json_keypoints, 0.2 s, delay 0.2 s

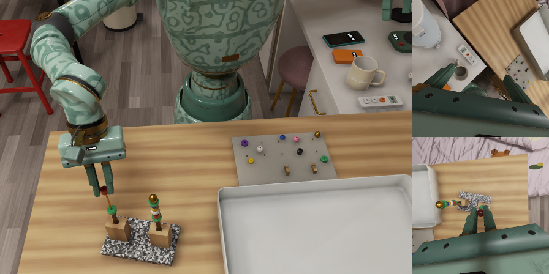R 637 -443 233, 34 -4 -94, -8 -100 2, 14. L 338 412 280, 43 -3 -90, 38 -90 22, 110. Base. Camera 1078 -372 874, -61 19 -77, 30 95 0
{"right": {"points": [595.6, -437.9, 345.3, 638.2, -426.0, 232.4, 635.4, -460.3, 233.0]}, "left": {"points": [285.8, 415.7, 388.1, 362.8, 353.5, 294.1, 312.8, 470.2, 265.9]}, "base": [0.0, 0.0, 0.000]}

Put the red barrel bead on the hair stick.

{"right": {"points": [594.5, -437.9, 340.1, 636.6, -433.2, 227.4, 635.0, -453.1, 227.8]}, "left": {"points": [285.6, 415.8, 388.1, 362.6, 353.6, 294.1, 312.7, 470.3, 265.9]}, "base": [0.0, 0.2, 0.000]}
